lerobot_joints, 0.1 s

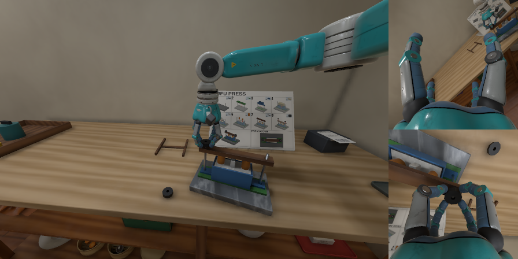R joints 61 59 -67 104 -101 83 -137, 447 -270 154, 1 0 -100, 97 24 1, 33, tips 0 -23 123, 24 0 123, 0 23 123, -24 0 123. L joints -8 37 35 134 -70 66 -122, 343 319 389, 59 -80 -7, -80 -59 5, 126, tips 0 73 123, 73 0 123, 0 -73 123, -73 0 123. Torso joints 611. Base. Head -31 24. Camera 155 -48 360, 78 -47 -41, -52 -85 0
{"right_j1.pos": 61.4, "right_j2.pos": 58.8, "right_j3.pos": -67.5, "right_j4.pos": 103.6, "right_j5.pos": -101.0, "right_j6.pos": 82.8, "right_j7.pos": -137.2, "right_grip.pos": 26, "right_thumb_x.pos": 0.0, "right_thumb_y.pos": -23.1, "right_thumb_z.pos": 123.0, "right_index_x.pos": 23.7, "right_index_y.pos": 0.0, "right_index_z.pos": 122.9, "right_middle_x.pos": 0.0, "right_middle_y.pos": 22.9, "right_middle_z.pos": 123.1, "right_ring_x.pos": -23.8, "right_ring_y.pos": 0.0, "right_ring_z.pos": 123.0, "left_j1.pos": -7.9, "left_j2.pos": 37.1, "left_j3.pos": 35.1, "left_j4.pos": 133.7, "left_j5.pos": -70.4, "left_j6.pos": 66.0, "left_j7.pos": -122.2, "left_grip.pos": 100, "left_thumb_x.pos": 0.0, "left_thumb_y.pos": 72.7, "left_thumb_z.pos": 123.1, "left_index_x.pos": 72.8, "left_index_y.pos": 0.0, "left_index_z.pos": 123.1, "left_middle_x.pos": 0.0, "left_middle_y.pos": -72.8, "left_middle_z.pos": 123.1, "left_ring_x.pos": -72.8, "left_ring_y.pos": 0.0, "left_ring_z.pos": 123.1, "t1.pos": 611.4, "forward.pos": 0.0, "left.pos": 0.0, "turn_left.pos": 0.0, "pan.pos": -31.4, "tilt.pos": 24.2}

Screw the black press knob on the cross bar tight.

{"right_j1.pos": 60.7, "right_j2.pos": 58.3, "right_j3.pos": -66.3, "right_j4.pos": 103.5, "right_j5.pos": -101.5, "right_j6.pos": 83.8, "right_j7.pos": -118.0, "right_grip.pos": 21, "right_thumb_x.pos": 0.0, "right_thumb_y.pos": -21.2, "right_thumb_z.pos": 123.1, "right_index_x.pos": 19.7, "right_index_y.pos": 0.0, "right_index_z.pos": 122.9, "right_middle_x.pos": 0.0, "right_middle_y.pos": 19.2, "right_middle_z.pos": 123.1, "right_ring_x.pos": -19.2, "right_ring_y.pos": 0.0, "right_ring_z.pos": 123.0, "left_j1.pos": -7.9, "left_j2.pos": 37.1, "left_j3.pos": 35.1, "left_j4.pos": 133.6, "left_j5.pos": -70.4, "left_j6.pos": 66.0, "left_j7.pos": -122.3, "left_grip.pos": 100, "left_thumb_x.pos": 0.0, "left_thumb_y.pos": 72.7, "left_thumb_z.pos": 123.1, "left_index_x.pos": 72.8, "left_index_y.pos": 0.0, "left_index_z.pos": 123.1, "left_middle_x.pos": 0.0, "left_middle_y.pos": -72.8, "left_middle_z.pos": 123.1, "left_ring_x.pos": -72.8, "left_ring_y.pos": 0.0, "left_ring_z.pos": 123.1, "t1.pos": 611.4, "forward.pos": 0.3, "left.pos": 0.0, "turn_left.pos": 0.0, "pan.pos": -31.4, "tilt.pos": 24.2}
